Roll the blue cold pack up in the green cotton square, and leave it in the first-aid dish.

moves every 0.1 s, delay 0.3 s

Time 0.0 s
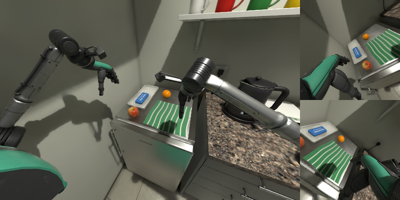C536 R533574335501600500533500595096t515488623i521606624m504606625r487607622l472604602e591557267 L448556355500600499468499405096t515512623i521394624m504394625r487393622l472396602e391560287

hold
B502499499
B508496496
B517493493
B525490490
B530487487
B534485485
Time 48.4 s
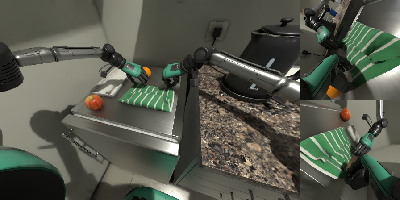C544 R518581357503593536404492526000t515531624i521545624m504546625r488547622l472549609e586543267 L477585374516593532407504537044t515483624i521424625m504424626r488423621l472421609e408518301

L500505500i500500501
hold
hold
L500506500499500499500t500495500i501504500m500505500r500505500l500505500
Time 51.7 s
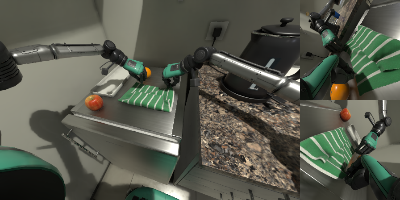C544 R518581358503593536404492526000t515531624i521545624m504546625r488547622l472549609e586543267 L482579372520593531407507537000t513460625i521451625m504450626r488450622l472449609e408516300

Lm500501500
hold
L501499499t501496498
Li501498501
hold
L500500500i500499500
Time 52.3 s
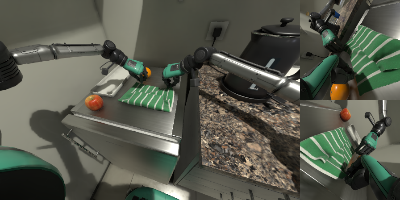C544 R518581357503593536404492526000t515531624i521545624m504546625r488547622l472549609e586543267 L482579372520593531407507537000t513460625i521451625m504450625r487449622l472447609e408516300

Lt501495499
hold
L498500501500500501500t501502500i501493501m500493501r499493501l499493501
L496501502t501518501i502478503m499479503r499482501l498483502
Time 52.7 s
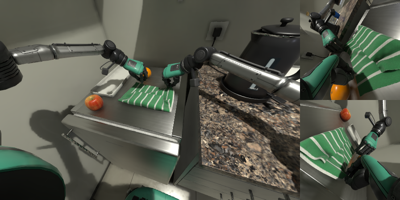C544 R518581358503593536404492526000t515531624i521545624m504546625r488547622l472549609e586543267 L482579372520593531407507537000t513460624i521451625m504450625r487449622l472447609e408516300

L495501503501500501500t502525501i501467501m500471501r500472500l499473501
L495502503501500501500t501527499i500470499m501478499r501479499
L495501503l501487499
L495502502500500502500t500508499i499493498m500493499r500492499l502492498
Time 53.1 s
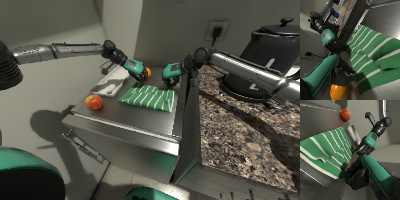C544 R518581358503593536404492526000t515531624i521545624m504546625r488547622l472549609e586543267 L480579373519593531407506537026t514473626i522434629m503431628r487432623l470431611e408517300

L495501502
L495501503r500496500
L496501503501500501500
L496501502
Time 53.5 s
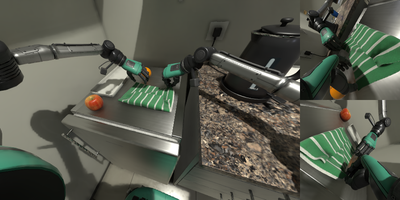C544 R518581357503593536404492526000t515531624i521545624m504546625r488547622l472549609e586543267 L478580374517593532407504537058t515490624i521417626m504418626r487417621l472416609e408517300

L497501501
L497501501
L498503501500500501500
L499506500
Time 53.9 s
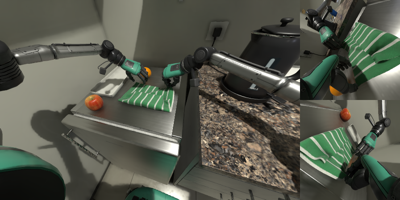C544 R518581358503593536404492526000t515531624i521545624m504546625r488547622l472549609e586543267 L477581375516593532407503537058t515490625i521417626m504417626r487416622l473415609e408517300

L500507500
L500507500
L500506500
L500505499
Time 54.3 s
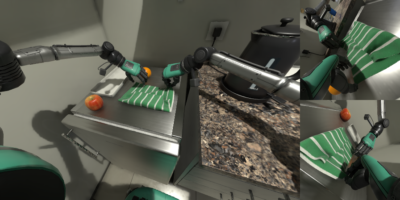C544 R518581357503593536404492526000t515531624i521545624m504546625r488547622l472549609e586543267 L476583375515593532407502537058t515490625i521417626m504417626r487416622l473415609e408518301

L500504499
L500504500
L500505500
hold
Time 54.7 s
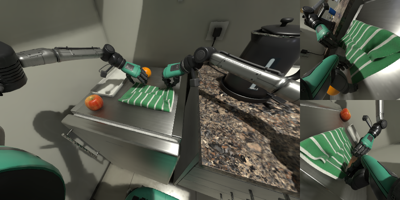C544 R518581358503593536404492526000t515531624i521545624m504546625r488547622l472549609e586543267 L476585375516593533407503537058t515490625i520417625m504417626r487416622l473415609e408519301

hold
L501506500500500500500t500495500i501505500m500505500r500505500l500505500
L501506500499500499500
L501506500499500498500i501505500m500506500r500505500l500505500
L502505500499500498500t502495500i501505500m500506499r500505500l500505500
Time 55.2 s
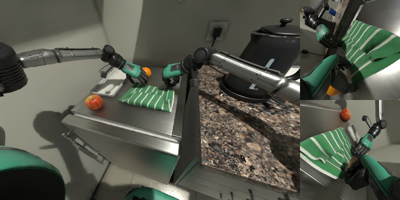C544 R518581358503593536404492526000t515531624i521545624m504546625r488547622l472549609e586543267 L476585375517593532407504537057t514490625i520418625m504418626r487417622l473416609e408519301

L502506499i500505500m500506500r500505500l500505500
L503506499498500498500i500505500m500506500r500505500l500505500
L502505499t503500500i500505500m500505500r500505500l500505500
L502505499498500498500i500505500m500506500r500505500l500505500
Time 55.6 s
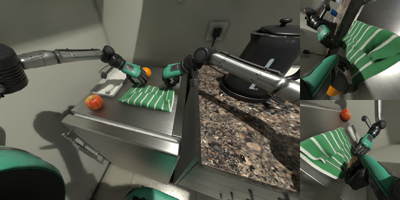C544 R518581358503593536404492526000t515531624i521545624m504546625r488547622l472549609e586543267 L477585375519593532407506536050t512489624i521423625m504425625r487423622l473422609e408520301

L503505499i500505500m500506500r500505500l500505500
L503505499499501498500i500505500m500505500r500505500l500505500
L503505499499501497500i500505500m500506500r500505500l500505500
L502505499498500497500i500505500m500506500r500505500l500505500
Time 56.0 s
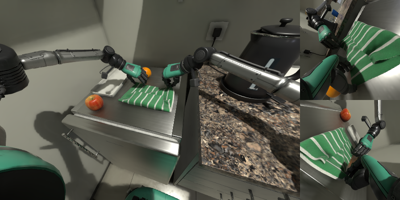C544 R518581358503593536404492526000t515531624i521545624m504546625r488547622l472549609e586543267 L478585375520593531407508536046t511492624i521430625m504433626r488430622l472429609e408520301

L503505499i500505500m500506500r500505500l500505500
L503506499498501497500i500505500m500506500r500505500l500505500
L504505499t504495501i500505500m500506500r500505500l500505500
L503505499i500505500m500506500r500505500l500505500
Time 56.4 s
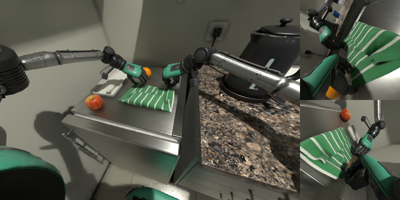C544 R518580358503593536404492526000t515531624i521545624m504546625r488547622l472549609e586543267 L479585374522593531407510536042t511495624i521436625m504440626r488436622l472435609e408521301

L503505498498500498500i500505500m500506500r500505500l500505500
L503505498t504495501i500505500m500506500r500505500l500505500
L503505498t505495501i500505500m500506500r500505500l500505500
L504504498i500506500r500505500l500505500
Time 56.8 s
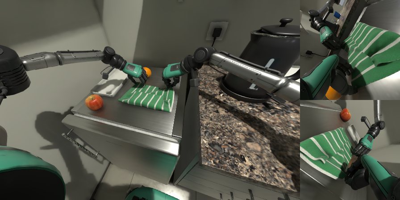C544 R518580358503593536404492526000t515531624i521545624m504546625r488547622l472549609e586543267 L480585374523592530407512536037t510497624i521442626m504447626r487442622l472442609e408521302

L504504498t505496500i500506499m500503499r500505500l500505500
L504503498i500506499r500505500l501505500
Lt505492500i500502499r500505500
Lt505486500i499506498m500502499
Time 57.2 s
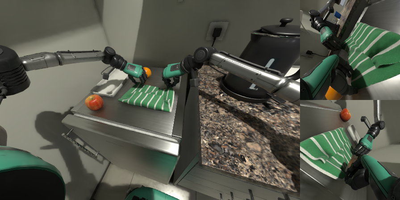C544 R518581358503593536404492526000t515531624i521545624m504546625r488547622l472549609e586543267 L481585374524592530407512536032t510498624i521449626m504453626r487449622l472448609e408521302

Lt504481500i499508497m501503499
Lt504481499i500505498
Lt504485499i500502499
Lt503490498m500501499
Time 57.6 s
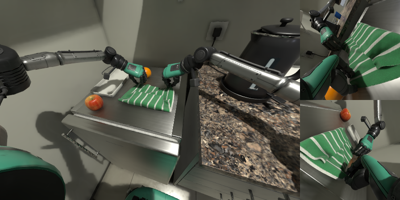C544 R518580358503593536404492526000t515531624i521545624m504546625r488547622l472549609e586543267 L482584373524592530408513536015t512487624i520457623m504455624r487453622l473451609e408521302

Lt503487497i499503498m500502498
L499502500500500501500t503487497i499504498
L499501500501500502500m500502499
L499501500501500502500
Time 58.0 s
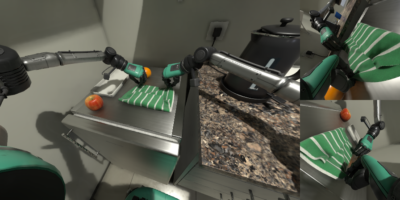C544 R518581358503593536404492526000t515531624i521545624m504546625r488547622l472549609e586543267 L482585373524592529408513536000t514473622i520459622m505457623r487454622l473451609e408521301

L499501500500500502500i501506497
hold
L499501500500500501500
L498501500
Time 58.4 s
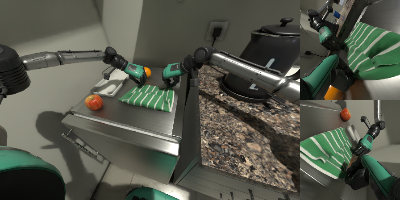C544 R518580358502593536404492526000t515531624i521545624m504546625r488547622l472549609e586543267 L481585373522593530407510536000t514471623i519457623m504457623r487454622l473451609e408521302

Lt502489497
Li498505498
hold
hold
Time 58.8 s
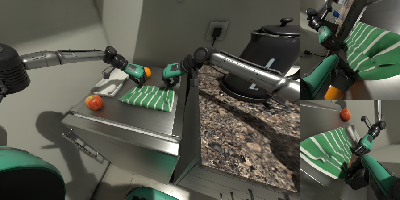C544 R518581358502593536404492526000t515531624i521545624m504546625r488547622l472549609e586543267 L481585373521593530407509536000t514471622i522458622m504457623r487454622l473451609e409520302

hold
hold
R499501497503502496500t500503499 L499493497506499502500t502490497e492490494
R498501494507505492500t500504499i499497499 L498484494512497503500e484483484
R496495488511505490500t500505499 L496476487515497501500t502491498
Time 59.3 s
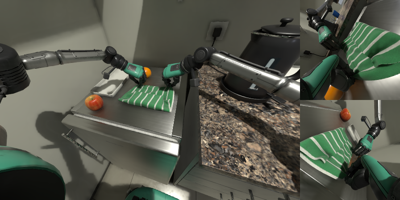C544 R518581357503593537404493526000t515531624i521545624m504546625r488547622l472549609e586543267 L481585373520593531407509536000t514471623i522458623m504457623r487454622l473451609e409520301

R495488482514504491500t501506498m500498499 L493475481516497499500t502497499i499502499m500499500
R493482476516502493500t501509498i499495498 L491476476517499496500t501501501i499499500m500498501
R492481472517501494500t501510497m501497499 L490478472517500494500
R491485470517500494500t501512497i499493497 L488484469517500494500i499500500
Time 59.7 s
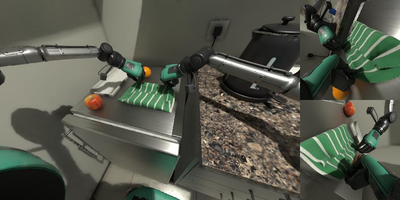C545 R517577352518584551405500532000t515532623i521546624m504546625r488547622l472549609e591539264 L478575368517584552405499532000t514471623i521458623m504457623r487454622l473451609e398514292

R491491470517500494500t501513496i499492497m501497498 L488491468517501494500i500499500
R492497470517500494500t501514496m500496498 L489497468516501494500t501497499m500501500
R492502470517500494500 L490502468516501494500t501496499i500501500
R491508470517500494500 L490507468517500494500t501494498i500502499m500502499e489579448
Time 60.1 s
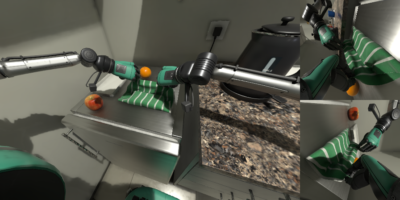C545 R514571342523569568405500532000t515532624i520546624m505545625r488547622l472549609e598538259 L473569358523569569405499532001t515473624i520458623m504455624r487454622l473451609e382524275

R491512471517500494500 L489512470517500494500t501496499i500501500m500501500e499570443
R492512476515500495500 L489514474515500495500t501495499i499502499m500501499
R494511482512500496500 L492513480511500496500t501494498i499504498
R497507490507500497500 L496508490506499498500t501496499i499503499
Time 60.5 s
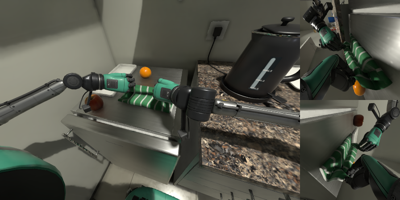C544 R510574330528548583405500532000t515532624i520545624m504545625r488547622l472549609e600546256 L469572345529548583406500533000t515471623i521457623m504457624r487454622l473451609e376555254

Rt501513496i500493497m501497498 Lt501501500i501500500m500499500
Rt501507498i500496498m500499499 L499501500m500499501
Rt501505499i500497499
hold
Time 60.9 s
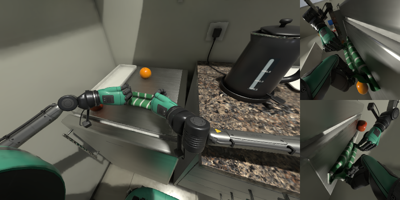C544 R509576325529537588405500531000t515532624i520545624m504545625r488547622l472549609e599552255 L467575340530537588405500533000t515472623i520457623m504457624r487454622l473451609e378565242

Li499501500
hold
R500500499t500504499i500499500m500502500r499503500l500502501 Lt500503501i500496502m499494502r499494501l498495501
R499500497t500496500i501514503m500512501r499511501l498512502 L500500498t499517503i502472506m498472506r498474505l494478503
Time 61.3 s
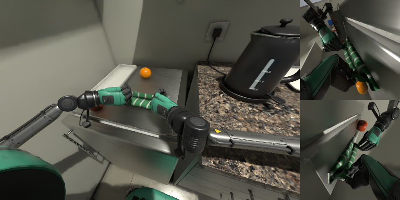C544 R509577325529538588405500532000t515532624i521546624m504545625r488547622l472549609e599552255 L467576340530538588405500532002t516473623i521456623m504456624r487454622l473451609e378565242

R499500496t500488500i501524502m500524502r499521501l499523501 L499500496t500530502i501448504m499450504r499455504l497454498
R498500495t500485501i500526501m500524501r500522500l500524500 L498500494t500533499i500449500m501451499r498449498l500455493
R499499495499501501500i500519499m501515499 L498498495499500501500t500523497r502466495l505471492
R501496496497501502500i500511498m500510499r501509499l501509499e501494502 L497495498497499501500t500512497i499484496m501485496l503486494
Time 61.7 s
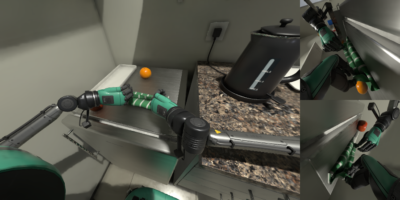C544 R509577324529538588405501532013t515528624i521556627m504557626r487557622l470560611e599552255 L466576339530538588405500532043t515488626i522430629m502429630r485429627l467429612e378566241

R503492498494501502500i500505499r500507500l501504499 L497492500495499502500m500492498r502494498l502493497
R504489498492502502500m500504500r500505500 L496490500493499502500
R503488497492502503500l501501500 L496488501492498502500
R503489497493502503500 L496490500492498502500t500501500
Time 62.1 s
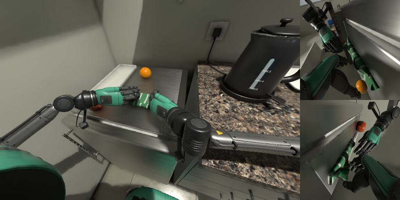C544 R509575323530542586405500533043t515517625i521576625m504575625r487574622l472578609e599550255 L465574338529542586405499532096t515511623i521396625m504396626r487395622l471397603e378565241

R503492498495501502500 L497492500495498502500
hold
hold
hold
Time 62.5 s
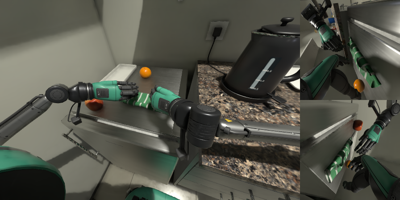C544 R510571321530551580406500535045t515517625i521576625m504576625r487577622l473579609e600546255 L463570338525551582404500529096t515513623i521395624m504394625r487393622l472397603e376561244

R511496501497501501500 L503496504496496501500
R524492502493502503500 L506492508492491501500
R538488503489502504500 L510488511488486501500
R545486503487502505500 L513487513486482501500
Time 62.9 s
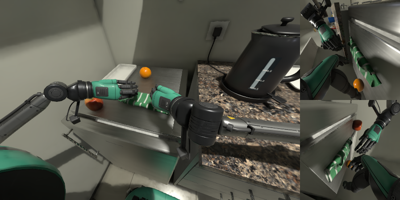C544 R513570322530554578407500536045t515517625i521576625m504576625r487577622l473579609e602545254 L464569339521555581403500525096t515512623i521395624m504394625r487393622l472397603e376559246

R546483500485503506500e524477467 L516488512485480502500
R542482495485503506500e520478469 L518491509485479501500
R530483490488503505500 L517494504487477498500
R519487487491502504500 L515498500491475496500
